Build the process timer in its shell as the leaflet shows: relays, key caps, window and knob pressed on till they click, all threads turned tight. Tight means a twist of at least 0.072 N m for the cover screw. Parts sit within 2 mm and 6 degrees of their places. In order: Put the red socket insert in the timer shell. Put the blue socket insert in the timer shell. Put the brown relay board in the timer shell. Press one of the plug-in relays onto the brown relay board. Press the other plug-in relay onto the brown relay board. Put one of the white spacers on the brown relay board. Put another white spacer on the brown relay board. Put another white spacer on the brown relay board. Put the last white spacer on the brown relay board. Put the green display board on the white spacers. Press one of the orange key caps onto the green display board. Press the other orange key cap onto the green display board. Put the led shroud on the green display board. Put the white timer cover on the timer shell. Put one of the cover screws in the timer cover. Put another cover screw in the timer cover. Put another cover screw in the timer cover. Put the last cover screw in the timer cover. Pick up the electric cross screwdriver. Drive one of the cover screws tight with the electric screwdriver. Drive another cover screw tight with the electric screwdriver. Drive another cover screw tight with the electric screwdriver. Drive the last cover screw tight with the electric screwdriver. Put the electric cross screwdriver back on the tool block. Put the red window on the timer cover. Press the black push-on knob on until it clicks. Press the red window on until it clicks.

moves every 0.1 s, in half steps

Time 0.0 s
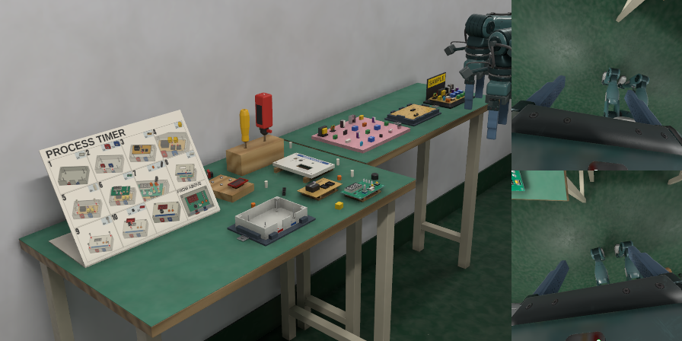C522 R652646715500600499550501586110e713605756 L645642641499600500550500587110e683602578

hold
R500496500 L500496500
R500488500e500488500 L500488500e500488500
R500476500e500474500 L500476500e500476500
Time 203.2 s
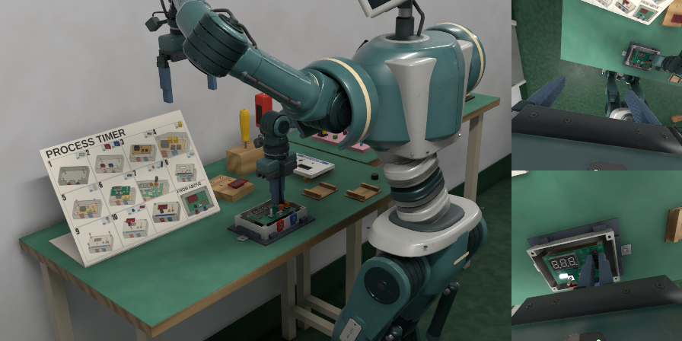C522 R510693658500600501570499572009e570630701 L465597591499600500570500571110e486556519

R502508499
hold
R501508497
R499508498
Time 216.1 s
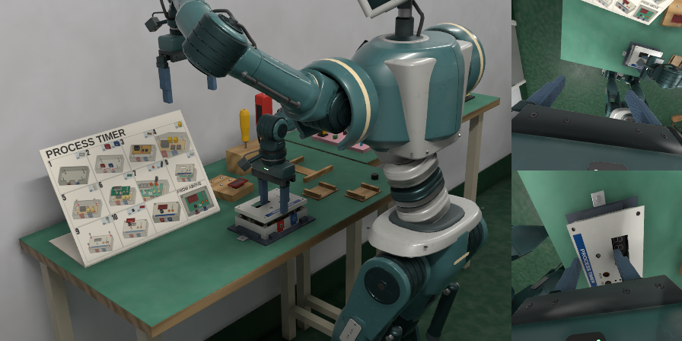C522 R507690641499600501429499570060e560627693 L465597591499600500570500571110e486556519

R500506500
hold
hold
hold
R501502502502500499500
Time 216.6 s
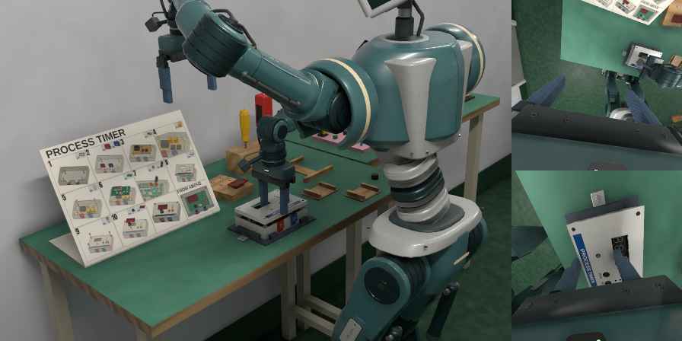C522 R507690641499600501430499571060e560628692 L465597591499600500570500571110e486556519

R501504502
R500504500
R500504500
R500506500501498502500
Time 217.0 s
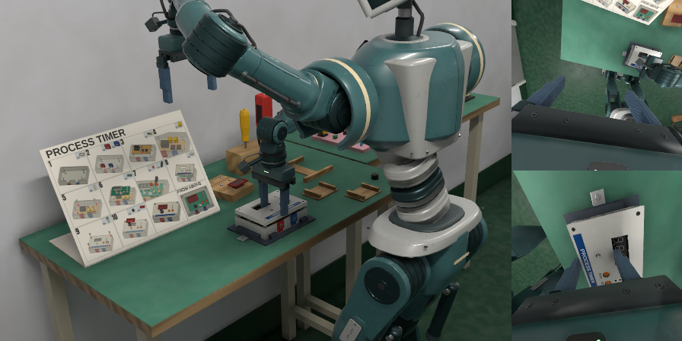C522 R507691641499600502429498571060e560628692 L465597591499600500570500571110e486557519

R500506500
R500506500500500500500
R500506500
R500504500
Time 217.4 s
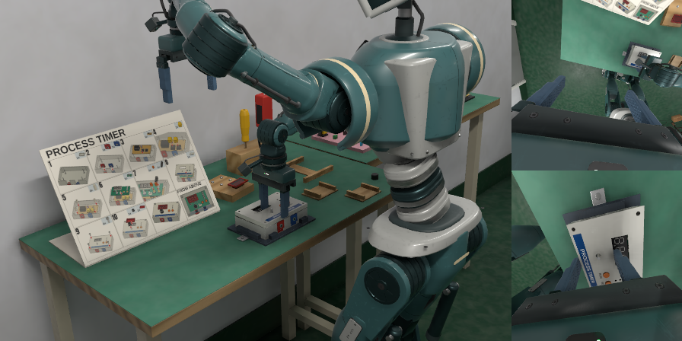C522 R507693641499600502429498571060e560628692 L465597591499600500570500571110e486557519

R500504500
R500506500
R500506500
R500508500
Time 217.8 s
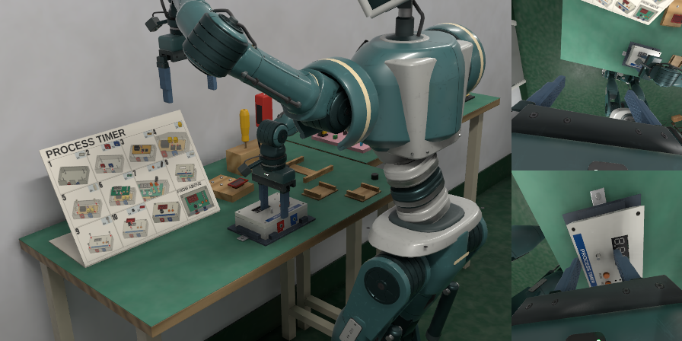C522 R507693641500600502429498570060e560629692 L465597591499600500570500571110e486556519

hold
R500506500
hold
hold
R500500500500500500500
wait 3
R500500500500500500510
R500500500500500500507
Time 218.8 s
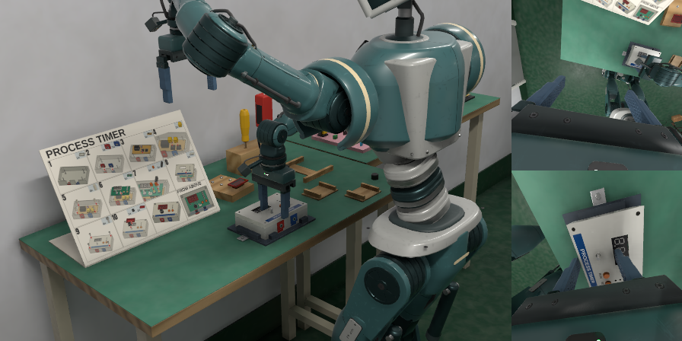C522 R507693641500600502429499570067e560629692 L465597591499600500570500571110e486557519

hold
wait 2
R500498500
R500492500
R500478500
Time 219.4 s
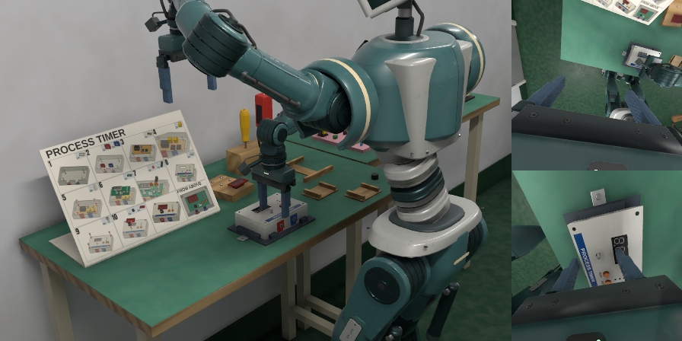C522 R507692641500600502429499570067e560628692 L465597591499600500570500571110e486556519

R501464502
R501452502
R500450500
R500462500
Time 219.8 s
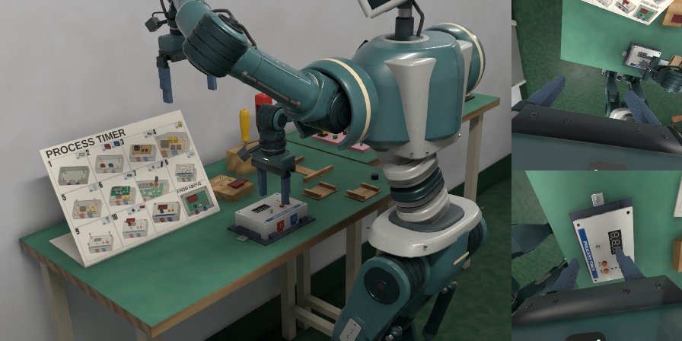C522 R507682641499600501429498570067e559624694 L465597591499600500570500571110e486556519

R500476500
hold
hold
hold
B501499503
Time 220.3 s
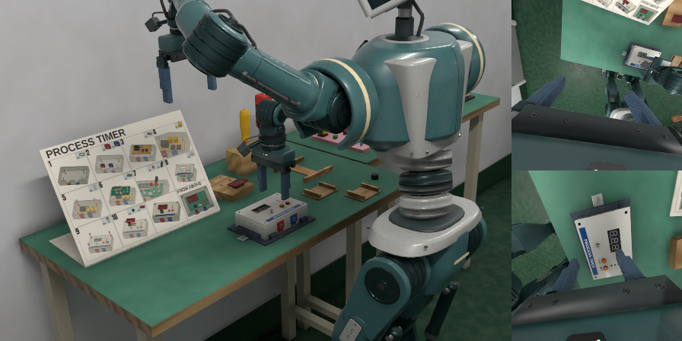C522 R507680641500600502429499571067e559623694 L465597591499600500570500571110e486557519

B504495514
B509490532
B514485549
B517482559
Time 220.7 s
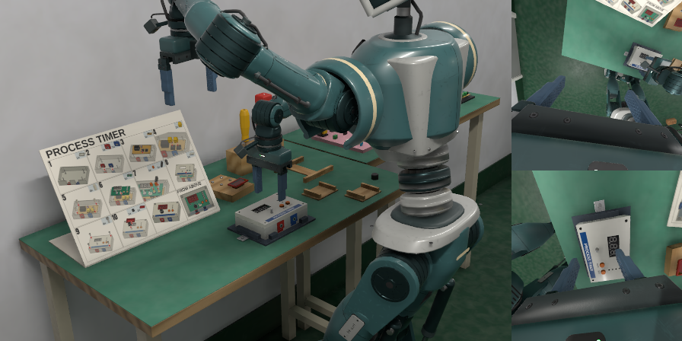C522 R504680639499600502423499564067e551623696 L466597586499600500564500577110e493557516

B517481562
R500500500501500502500 B516482558
B513485547
B509490531
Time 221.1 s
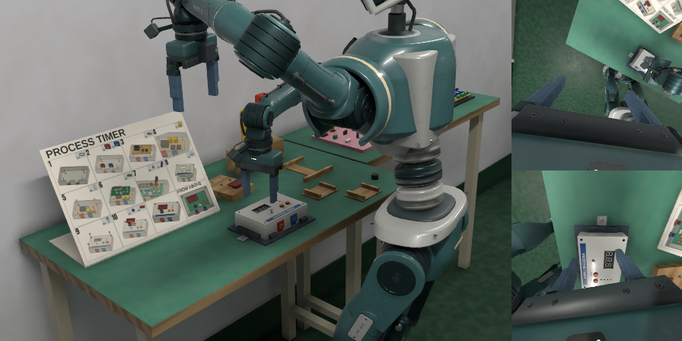C522 R497680636498600502413498550067e534623700 L470597576499600500550500587110e508557512

B504496513
hold
hold
hold
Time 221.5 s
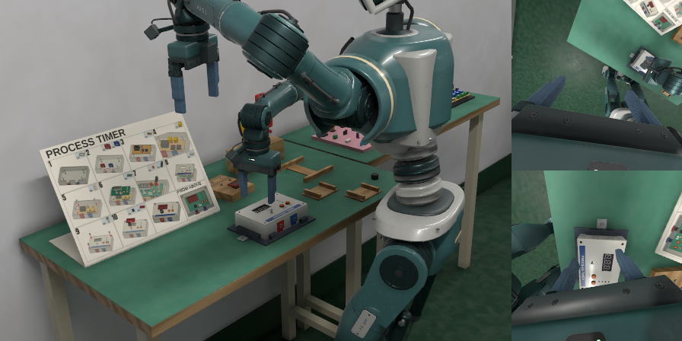C522 R496680635498600502412498548067e532623700 L470597575499600500548500588110e510557512

hold
R500490500500500500460
R499476503500504500460
R493464516500520500460
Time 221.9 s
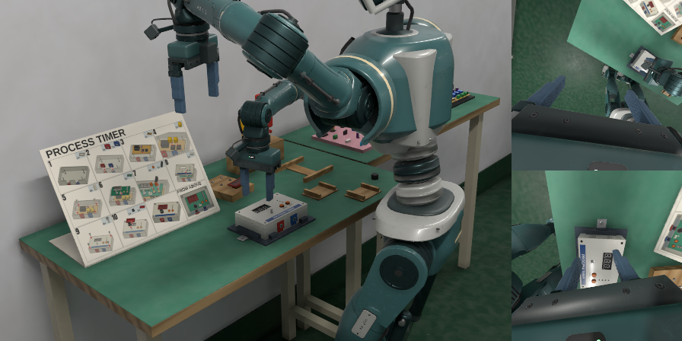C522 R496677635498600502413498549053e531622700 L470597575499600500548500588110e510557512

R488462535500538500500
R479470562499556498500
R469478584499568498500
R466484595500574500500
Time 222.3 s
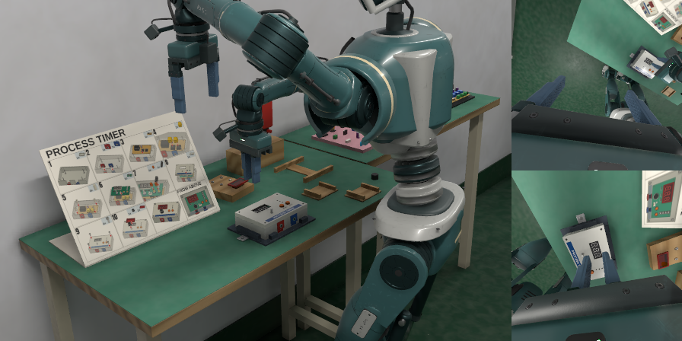C522 R492670648499600501438498579022e535620708 L470597575499600500548500588110e510557512

R465486596500574500500
R465490596500572500500
R465494596500572500500e525488537
R466502595500572500500e523494530
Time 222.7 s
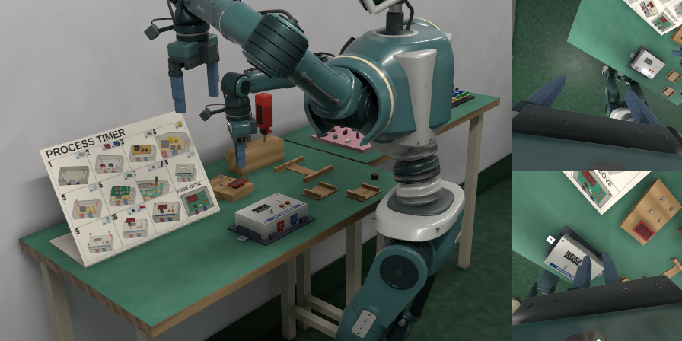C522 R485668669500600501489499599022e541619717 L470597575499600500548500588110e510557512

R466510595500572500500e521502523
R467522592500574500500e519508516
R464530592500574500500e516510511
R466536591500572500500e510510505
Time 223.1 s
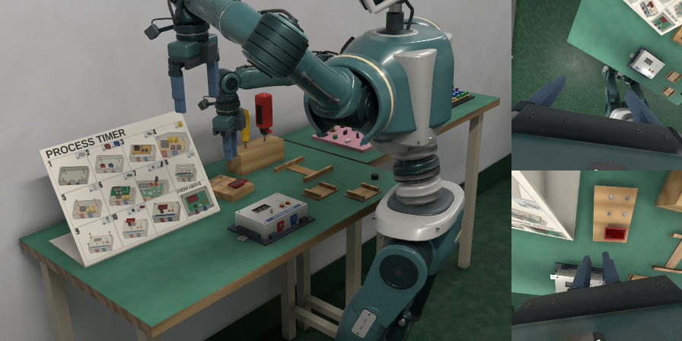C522 R477672689501600500544499590022e544620720 L470597575499600500548500588110e510556512

R466538591501572502500
R468538590501572502500
R469540584501570502500
R473544568501562502500
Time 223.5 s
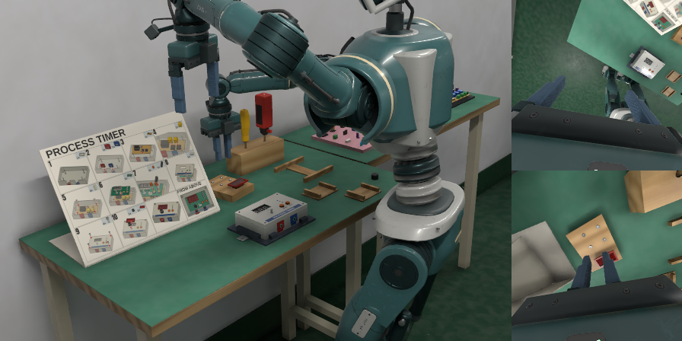C522 R471681709501600500584499554022e544622719 L470597575499600500548500588110e510556512

R481546549501552502500
R489536525501536502500
R495524508501520502500
R497514499501508502500
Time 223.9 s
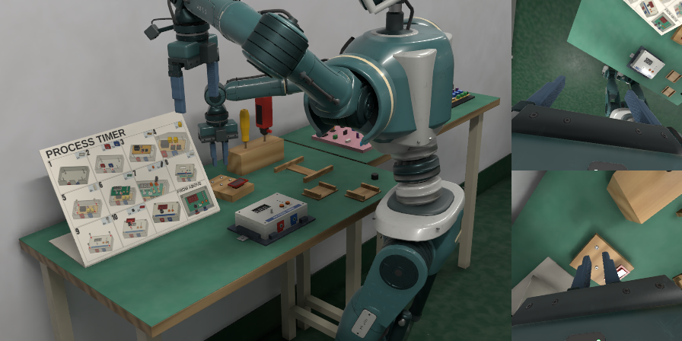C522 R468688716501600500596499527022e542625716 L470597575499600500548500588110e510556512

hold
hold
R500500500500500500500
hold
hold
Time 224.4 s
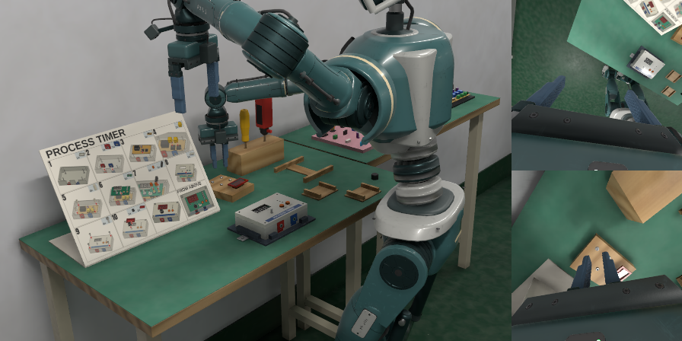C522 R468689716500600500597500526022e542625715 L470597575499600500548500588110e510556512

R501508502
R500518504
R500530504
R500538504
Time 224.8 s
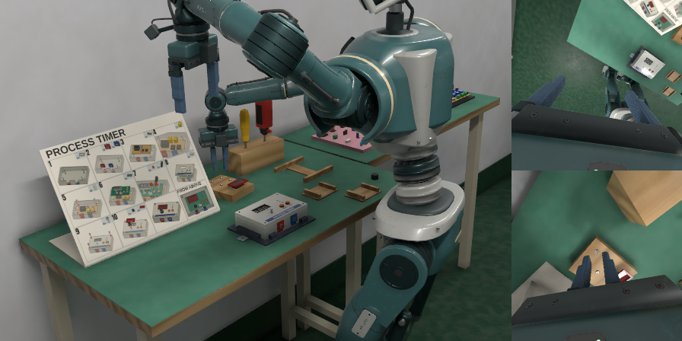C522 R468693717500600500596500526022e542626714 L470597575499600500548500588110e510556512

R500536504
R501524502
R500512500
hold
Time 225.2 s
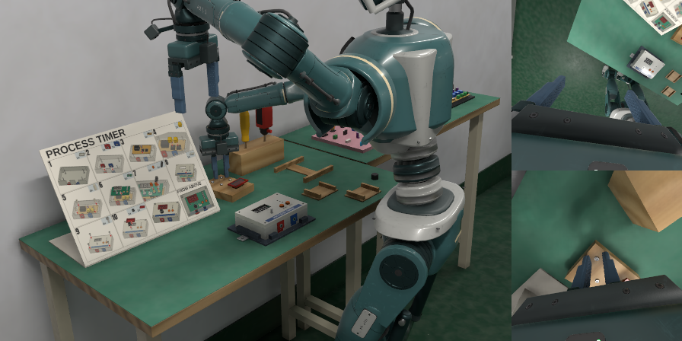C522 R468699717500600500596500526022e541629712 L470597575499600500548500588110e510556512

hold
hold
R500500500500500500478
hold
hold
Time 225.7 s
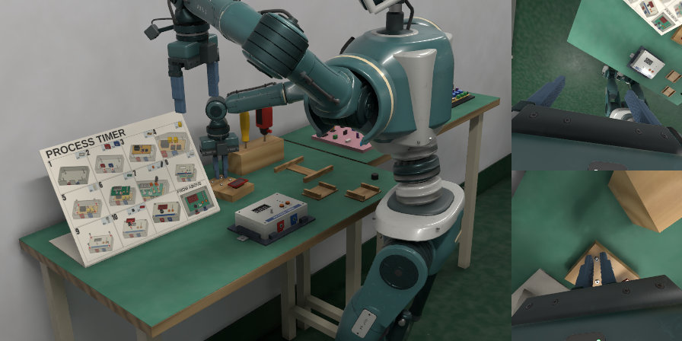C522 R468699717500600500596500526009e541629712 L470597575499600500548500588110e510556512

hold
hold
hold
hold
hold
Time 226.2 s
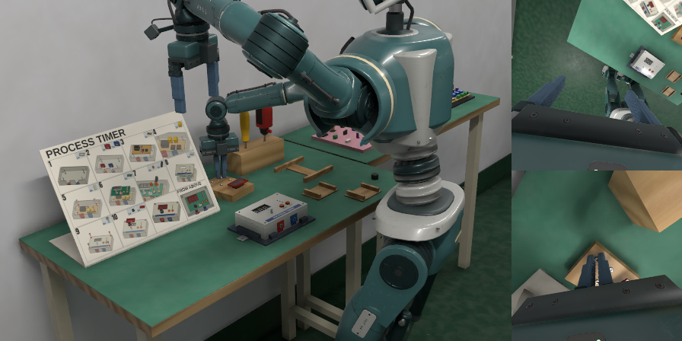C522 R468699717500600500596500526007e541629712 L470597575499600500548500588110e510556512

R500496500
R500492500
R498484501
R500474500
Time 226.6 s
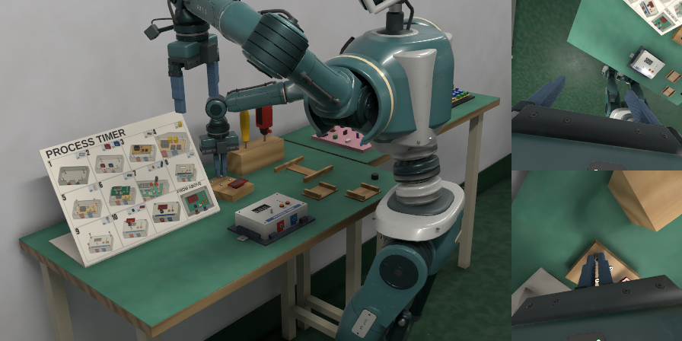C522 R468697717500600500596500526007e542628713 L470597575499600500548500588110e510556512

R503464489e510484520
R507456473e512484523
R513452445e512490521
R519452419e511494514
